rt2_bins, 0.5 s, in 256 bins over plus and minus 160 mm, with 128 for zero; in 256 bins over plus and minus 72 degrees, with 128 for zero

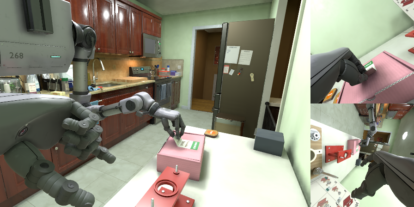R 508 -221 265, 80 29 -53, -34 94 0, 52, tips 15 1 125, 25 91 126, 5 43 74, -11 40 66, -27 38 59. L 482 268 104, 44 -3 -90, -90 -5 -44, 0, tips 15 -35 125, 20 -47 125, 5 -49 123, -12 -42 57, -28 -39 52. Base. Camera 651 -371 404, -38 89 -24, 92 40 2

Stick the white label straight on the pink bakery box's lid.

0 128 128 128 128 128 128 117 128 128 128 128 128 128 128 128 128 128 128 128 128 128 128 134 130 123 130 173 130 182 128 141 128 130 113 128 128 115 129 128 129 132 128 128 131 128 128 128
